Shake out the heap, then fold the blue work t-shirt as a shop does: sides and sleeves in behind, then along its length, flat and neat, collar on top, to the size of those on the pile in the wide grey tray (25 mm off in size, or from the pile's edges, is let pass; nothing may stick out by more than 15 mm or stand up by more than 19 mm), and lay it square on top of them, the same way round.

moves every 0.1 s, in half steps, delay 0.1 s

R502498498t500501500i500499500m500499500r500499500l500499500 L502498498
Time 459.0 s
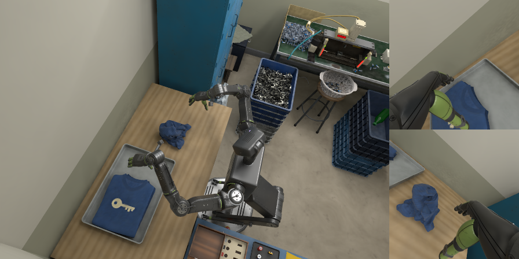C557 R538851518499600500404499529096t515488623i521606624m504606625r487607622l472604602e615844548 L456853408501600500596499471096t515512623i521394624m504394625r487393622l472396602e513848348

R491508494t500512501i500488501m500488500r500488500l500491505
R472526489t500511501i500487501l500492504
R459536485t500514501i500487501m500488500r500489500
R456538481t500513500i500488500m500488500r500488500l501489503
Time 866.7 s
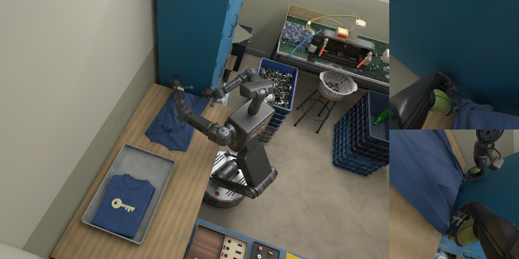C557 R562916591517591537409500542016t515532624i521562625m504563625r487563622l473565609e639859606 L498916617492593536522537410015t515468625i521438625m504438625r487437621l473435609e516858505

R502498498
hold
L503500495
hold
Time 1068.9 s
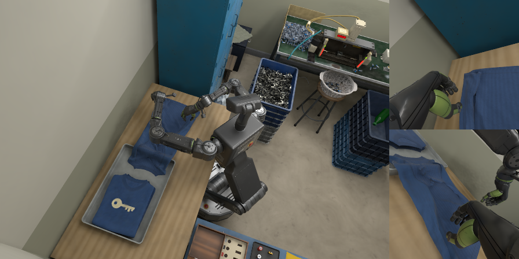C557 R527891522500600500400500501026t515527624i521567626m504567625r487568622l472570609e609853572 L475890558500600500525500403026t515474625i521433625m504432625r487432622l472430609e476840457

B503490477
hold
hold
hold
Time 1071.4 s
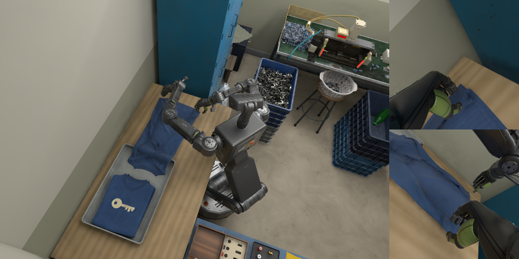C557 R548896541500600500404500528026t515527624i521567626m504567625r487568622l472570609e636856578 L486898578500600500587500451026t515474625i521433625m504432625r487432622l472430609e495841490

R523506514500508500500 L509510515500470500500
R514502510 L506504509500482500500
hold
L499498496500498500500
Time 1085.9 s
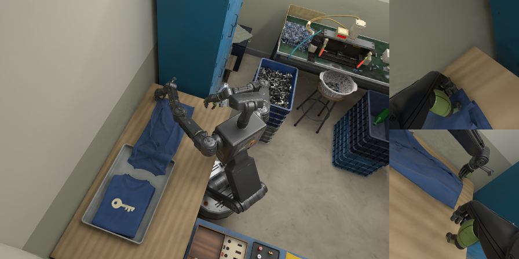C557 R564897553500600499405501533030t514524624i521569625m504569625r487570621l473572609e657856576 L470917581507600498594493467021t515471625i521436626m504435626r487434622l472433609e507853499

hold
hold
hold
L501500496
hold
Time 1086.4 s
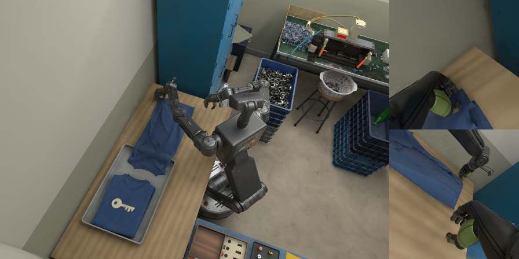C557 R564897553500600499405501533030t514524624i521569625m504569625r487570621l473572609e657856576 L470917581507600498594493467021t515471625i521436626m504435626r487434622l472433609e507853499

L499500496
L499500496
L501502496
hold
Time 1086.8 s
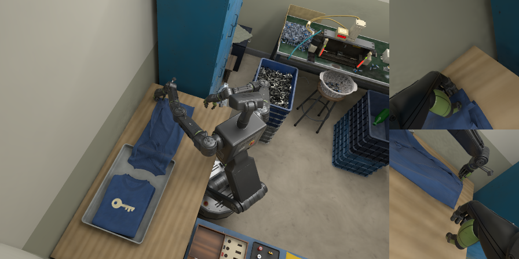C557 R564897553500600499405501533030t514524624i521569625m504569625r487570621l473572609e657856576 L469917581507600498594493467021t515471625i521436626m504435626r487434622l472433609e507853500

L501500496
L501500496
L501500496
L501500496
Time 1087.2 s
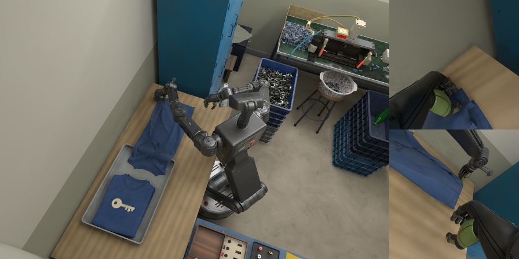C557 R564897553500600499405501533030t514524624i521569625m504569625r487570621l473572609e657856576 L470918581507600498594493467021t515471625i521436626m504435626r487434622l472433609e507853499

L501500496
L500500498t500496499i500502499m500501499r500507500l500506500
L500500498t501492498i500504499m500503499
L499502496t501486496i500507498m500504499
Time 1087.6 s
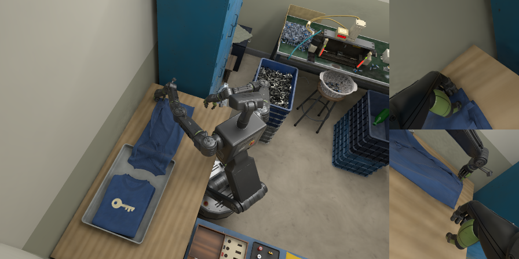C557 R564897553500600499405501533030t514524624i521569625m504569625r487570621l473572609e657856576 L470919582507600498594493467016t515468624i521437625m504436625r487439622l472437609e508854500

Lt502481493i500510497m500505498
L497500496t503475489i500513495m500507497l500501500
Li499511496m500506498r500501500l500502500
L500500498t502485493i499510496m500505499r500502500
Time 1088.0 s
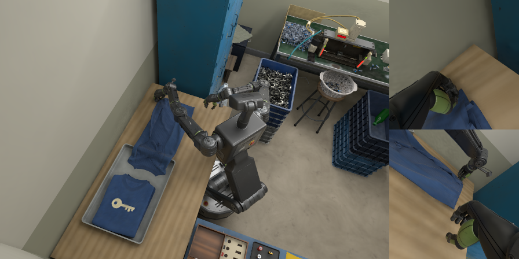C557 R564897553500600499405501533030t514524624i521569625m504569625r487570621l473572609e657856576 L469919582507600498594493467000t516451618i521443623m504443622r487441621l472440609e509854500

L501498496t499514506i500498502m500499503r500501500l501500500
Lt500507504i500500501m500497502r500502500l500501500
Lt502493498i500507498m500501500r500502500l500502500
Lt504474487i499515494m500507497r500503500l500504500
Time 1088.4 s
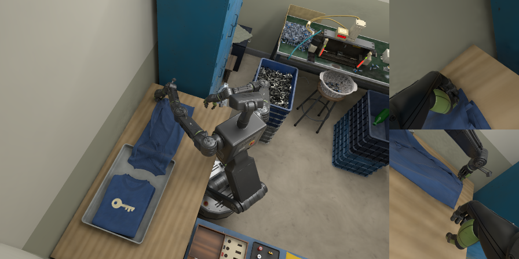C557 R564897553500600499405501533030t514524624i521569625m504569625r487570621l473572609e657856576 L469919582506600498594493467000t515456621i521444624m504443624r487444622l472441609e509854500

Lt503476488
Lt500512504i500498501m500497502r500499500l500501500
Lr500496500l500496500
Li501498501
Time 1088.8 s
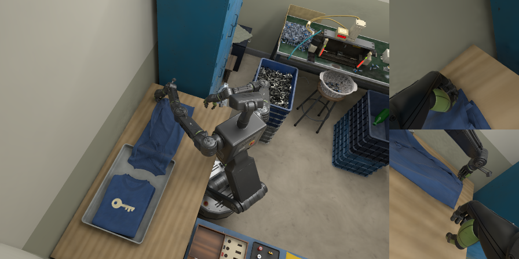C557 R564897553500600499405501533030t514524624i521569625m504569625r487570621l473572609e657856576 L469919582507600498594493467000t515458623i520444624m504444624r487444621l472443609e509854500

L499498496i501498502r500498500
L499496496t500515501i501486502m500487501r500491500l501492500e496506499
L499490496t500516501i501484501m500485501r500491500l500492500
L499486496t500513500i501484500m500490500r500491500l500492500
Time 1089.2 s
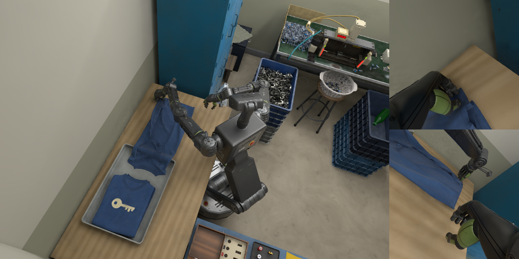C557 R564898553501600499405501533030t514524624i521569625m504569625r487570621l473572609e657857576 L469919581506600498594493467022t515472625i521435626m504434625r487435622l473434609e508855500

L499482496t500506500l500495500
L501484496500504500500t500499500i499501500m500501500
L501482496500514502500i499505499
L499480494500520502500m500501500
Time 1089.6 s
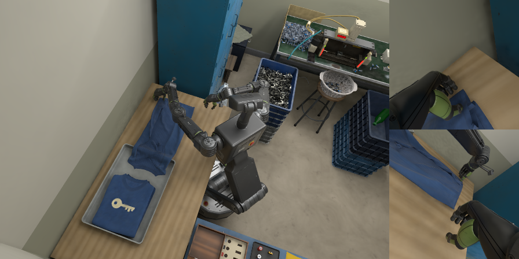C557 R564897553500600499405501533030t514524624i521569625m504569625r487570621l473572609e657857576 L469915581506600498593494463031t515476625i521429626m504431625r487431622l473430609e505853498

L499482494502522502500
L499486494502524502500i500501500
L497492494500528500500
L497496496500532500500
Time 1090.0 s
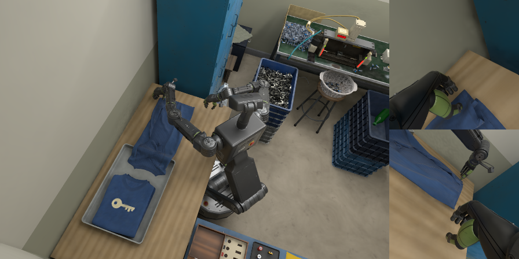C557 R564897553500600499405501533030t514524624i521569625m504569625r487570621l473572609e657857576 L469913581504600497584495446029t515475625i521431625m504431625r487431622l473430609e498852493

L499498496502532500500
L501498496502532500500
L499498496502532502500
L497498496502532502500
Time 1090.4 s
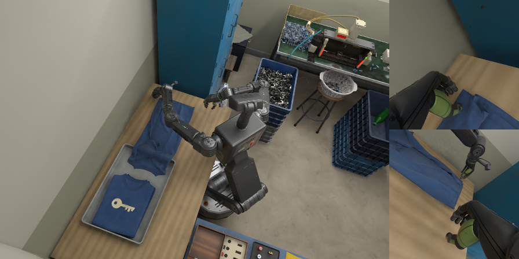C557 R564897553500600499405501533030t514524624i521569625m504569625r487570621l473572609e657857576 L468913581503600497569496428029t515475625i521431625m504431625r487431622l473430609e494853488

L499498496502532500500
L497498496502532500500
L499498496502532500500
L499498496502532502500
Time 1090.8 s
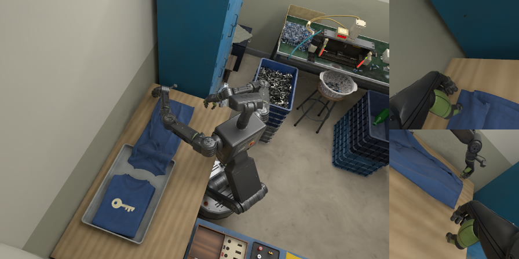C557 R564897553500600499405501533030t514524624i521569625m504569625r487570621l473572609e657857576 L468913580502600498549497413029t515475625i521432625m504431625r487431622l473430609e492855485

L499498496502532502500
L499498496502532500500e500500502
L499496496502532500500
L499496496502532502500
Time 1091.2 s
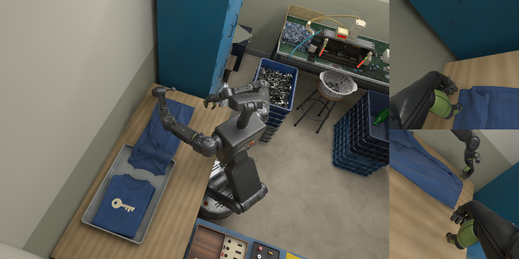C557 R564897553500600499405501533030t514524624i521569625m504569625r487570621l473572609e657857576 L467913580502600499527498404029t515475625i521432625m504431625r487431622l473430609e491855484

L499498496500534502500
L499498496500534502500
L501498496502532500500
L499498496502532500500
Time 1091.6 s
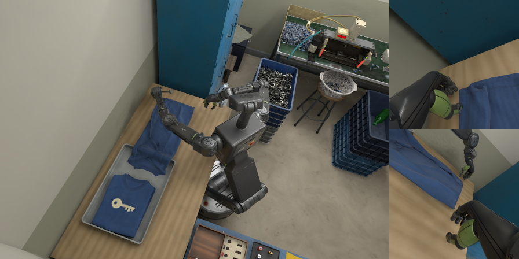C557 R564897553501600499405501533030t514524624i521569625m504569625r487570621l473572609e657857576 L467913580501600499503499400029t515475625i521432625m504431625r487431622l473430609e493856487

L497498496500532502500
L501498496500526502500
L505498495500516502500
hold
